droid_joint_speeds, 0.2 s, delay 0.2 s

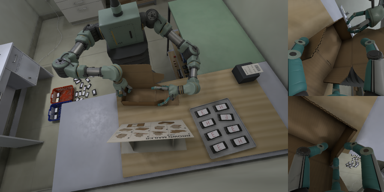R joints 105 25 -103 109 -109 96 -23, 449 -81 948, 0 -1 -100, -25 -97 1, 50, tips 0 -33 146, 28 16 147, -28 17 147. L joints 57 42 -57 71 -76 100 -118, 505 148 918, -24 -92 -32, -8 -31 95, 142, tips 0 77 147, 72 -41 145, -71 -41 145. Torso joints 326. Base. Camera 926 90 1785, -44 -4 -90, 17 98 -13

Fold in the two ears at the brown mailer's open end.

[0.00, 0.00, 0.00, 0.00, 0.00, 0.00, 0.00, 0.64, 0.000, 0.000, 0.000, 0.000, 0.000, 0.000, 0.000, 0.000, 0.000, 0.09, 0.04, -0.07, 0.09, -0.14, -0.05, 0.12, 0.03, 0.000, -0.016, 0.002, 0.000, 0.000, 0.000, 0.000, 0.000, 0.000, 0.000, 0.000, 0.000, 0.00]
